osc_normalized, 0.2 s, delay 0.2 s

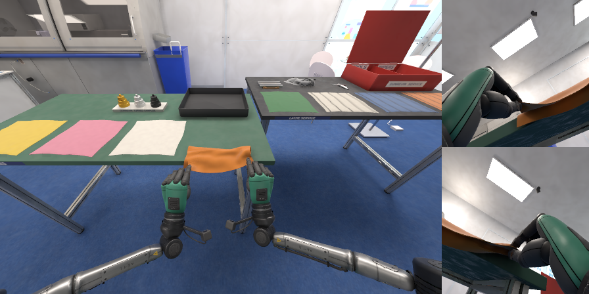R 545 -98 10, 100 9 0, 0 1 100, 0, tips 13 40 125, 16 54 126, 7 45 63, -10 43 56, -22 42 51. L 517 109 10, 99 -10 1, 1 0 -100, 0, tips 12 -42 125, 17 -50 125, 6 -45 62, -10 -43 56, -22 -42 51. Base. Head 0 28. Camera 191 0 394, 75 0 -66, 0 -100 0

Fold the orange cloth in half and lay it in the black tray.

[0.050, -0.007, 0.123, 0.000, 0.077, -0.001, 1.00, 0.000, 0.000, 0.000, 0.000, 0.000, 0.000, 0.000, 0.000, 0.000, 0.000, 0.000, 0.000, 0.000, 0.000, 0.000, 0.069, 0.003, 0.126, 0.000, 0.080, 0.007, 1.00, 0.000, 0.000, 0.000, 0.000, 0.000, 0.000, 0.000, 0.000, 0.000, 0.000, 0.000, 0.000, 0.000, 0.000, 0.000, 0.000, 0.000, 0.000, 0.000, 0.000]
